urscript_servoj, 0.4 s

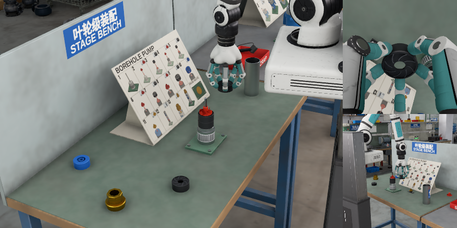R joints 27 28 141 0 11 -92, 346 -146 169, 1 -1 -100, 42 91 0, 48, tips 0 -32 147, 30 -10 146, 19 26 146, -19 26 147, -31 -10 146. Torso joints 867. Base. Camera 9 1422 951, 29 -82 -49, -95 -30 -5
servoj([0.4732, 0.4819, 2.4577, -0.0013, 0.1895, -1.6086])
rq_move(177)
set_thumb([0.000, -0.032, 0.147])
set_index([0.030, -0.010, 0.146])
set_middle([0.019, 0.026, 0.146])
set_ring([-0.019, 0.026, 0.147])
set_little([-0.031, -0.010, 0.146])
set_torso([0.867])
set_base([0.000, 0.000, 0.0000])

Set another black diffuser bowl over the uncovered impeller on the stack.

servoj([0.1924, 0.3318, 2.5008, 0.0174, 0.3016, -1.2796])
rq_move(201)
set_thumb([0.000, -0.020, 0.142])
set_index([0.017, -0.006, 0.140])
set_middle([0.009, 0.012, 0.140])
set_ring([-0.009, 0.013, 0.140])
set_little([-0.015, -0.005, 0.140])
set_base([0.000, 0.000, -0.0001])
